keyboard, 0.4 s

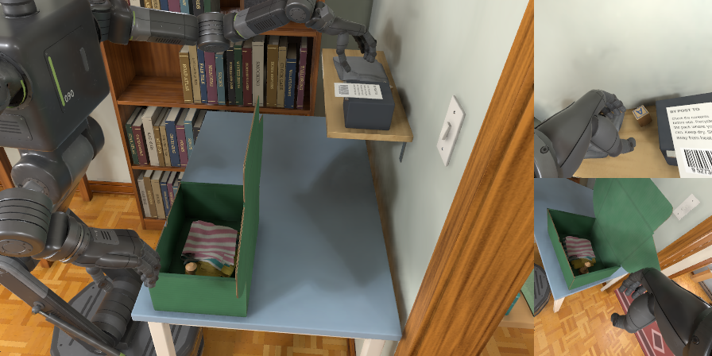R -232 588 463, 0 100 0, 86 0 52, 44, tips 15 17 124, 21 76 125, 4 76 125, -13 77 121, -28 79 110. L 253 464 1086, 34 93 -13, -90 28 -33, 53, tips 14 -13 124, 21 -81 125, 4 -81 125, -12 -81 122, -27 -84 110. Base. Camera 1623, 1 62 78, 100 -1 0

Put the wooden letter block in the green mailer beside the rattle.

R> s1 x1 L> d30 f9 s6 k1 q1
